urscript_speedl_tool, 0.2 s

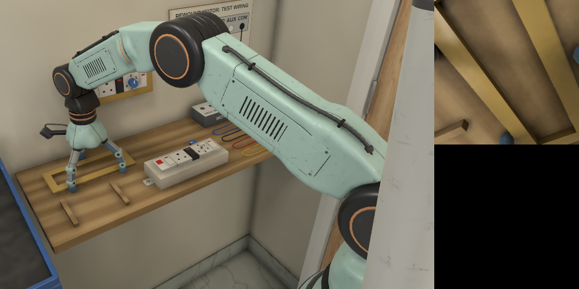R -288 607 769, 0 100 0, 38 0 93, 133, tips 0 -75 146, 64 37 146, -63 37 147. Base. Camera 1470, 3 56 83, 100 -5 0

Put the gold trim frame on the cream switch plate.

speedl(in_tool([-0.005, -0.001, 0.004, 0.01, -0.03, 0.00]), a=5)
rq_move(35)
set_thumb([0.000, 0.010, -0.001])
set_index([-0.014, -0.011, -0.001])
set_middle([0.012, -0.012, -0.001])
set_base([0.000, 0.000, 0.00])
